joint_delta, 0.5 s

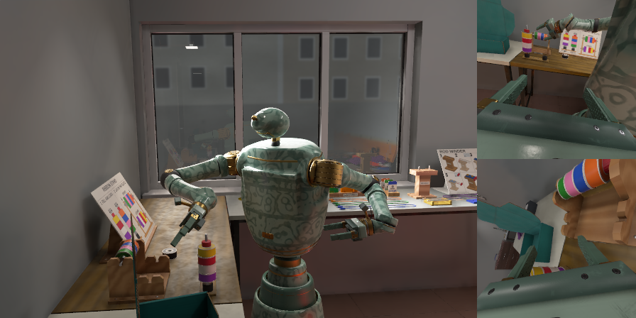R joints 89 33 -94 116 38 -83 -24, 593 -60 976, 87 21 -45, -15 -75 -65, 81. L joints -66 5 50 136 163 -93 103, 148 284 943, 62 -77 -15, -78 -63 -4, 110. Torso joints 275. Base. Camera 1376 880 1419, -75 -64 -14, -65 76 -2

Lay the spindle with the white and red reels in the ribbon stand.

R561500423526477567334500 B500500500
